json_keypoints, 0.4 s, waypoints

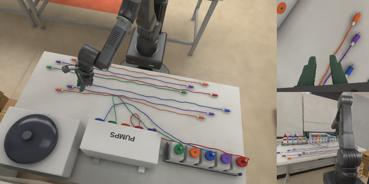R 557 -268 117, 24 -28 -93, -77 -64 0, 24. Base. Camera 967 61 972, -46 -4 -89, -20 98 6
{"arm": {"points": [528.5, -234.1, 228.2, 573.9, -253.8, 116.7, 540.2, -282.1, 116.6]}, "base": [0.0, 0.0, 0.000]}

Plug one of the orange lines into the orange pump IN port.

{"arm": {"points": [540.1, -306.5, 186.1, 570.8, -358.5, 80.1, 527.4, -365.7, 80.2]}}
